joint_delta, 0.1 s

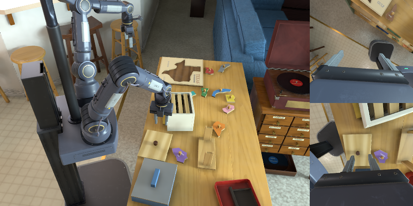R joints 1 23 10 118 -33 47 -29, 388 -184 157, 0 1 -100, 88 -48 0, 42. L joints 22 9 -7 89 -17 74 -25, 381 461 295, 0 0 -100, 0 -100 0, 110. Torso joints 549. Base. Camera 49 -1127 1145, 23 72 -65, 95 -31 0

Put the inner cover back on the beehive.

R532477465580465430514500 B500500500
